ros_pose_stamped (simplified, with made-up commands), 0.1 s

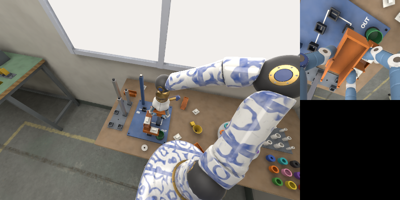R 350 193 196, 1 1 -100, -100 1 -1, 42, tips 0 -32 147, 23 15 145, -23 15 145. Base. Camera 10 168 814, 55 13 -82, 24 -97 0
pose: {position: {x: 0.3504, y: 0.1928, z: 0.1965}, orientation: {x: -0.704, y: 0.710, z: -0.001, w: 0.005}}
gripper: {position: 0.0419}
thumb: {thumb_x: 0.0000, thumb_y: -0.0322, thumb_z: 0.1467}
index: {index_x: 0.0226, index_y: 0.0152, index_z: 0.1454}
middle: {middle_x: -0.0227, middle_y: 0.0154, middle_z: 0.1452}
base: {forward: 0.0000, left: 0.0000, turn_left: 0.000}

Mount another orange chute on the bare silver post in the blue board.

pose: {position: {x: 0.3518, y: 0.1921, z: 0.1932}, orientation: {x: -0.704, y: 0.710, z: -0.004, w: 0.009}}
gripper: {position: 0.0274}
thumb: {thumb_x: 0.0000, thumb_y: -0.0239, thumb_z: 0.1441}
index: {index_x: 0.0184, index_y: 0.0087, index_z: 0.1434}
middle: {middle_x: -0.0188, middle_y: 0.0096, middle_z: 0.1433}
base: {forward: 0.0001, left: 0.0000, turn_left: 0.000}
